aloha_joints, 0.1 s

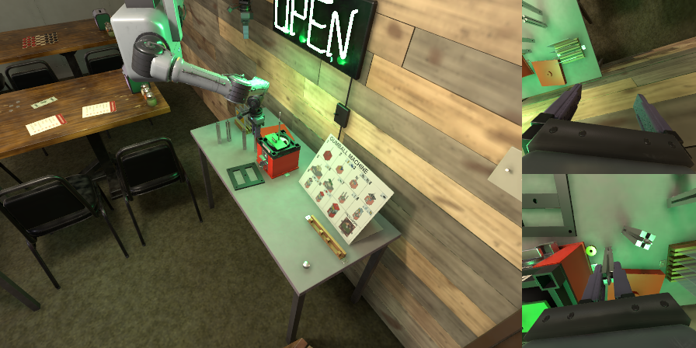R joints 69 5 -106 74 -67 -15 131, 433 3 860, 0 0 -100, -46 89 0, 19. L joints -12 122 4 107 -70 27 117, 395 506 1212, 0 0 -100, 0 100 0, 94. Torso joints 547. Base. Camera 398 -1336 1854, 3 72 -70, 100 -5 0
[-0.215, 2.132, 0.074, 1.874, -1.228, 0.468, 2.040, 1.00, 1.208, 0.089, -1.856, 1.284, -1.164, -0.259, 2.285, 0.21, 0.547, 0.000, 0.000, 0.000]

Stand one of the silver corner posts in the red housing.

[-0.215, 2.134, 0.075, 1.872, -1.228, 0.469, 2.039, 1.00, 1.278, 0.100, -1.849, 1.353, -1.206, -0.220, 2.289, 0.00, 0.546, 0.000, 0.000, 0.000]
